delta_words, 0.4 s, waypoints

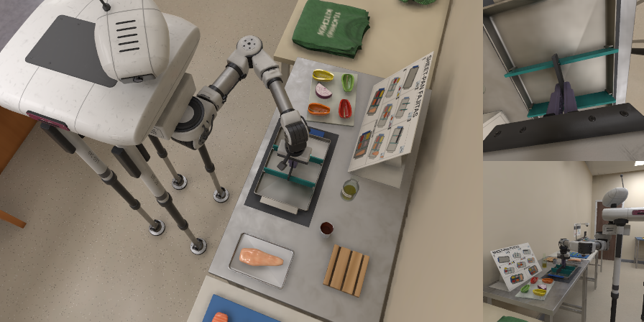R 88 1303 616, -1 100 0, -93 -1 36, 4. Base. Camera 1361, -7 90 44, 100 8 0

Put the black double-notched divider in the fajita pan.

R down 11 tipaway 0 close 4 B500500500
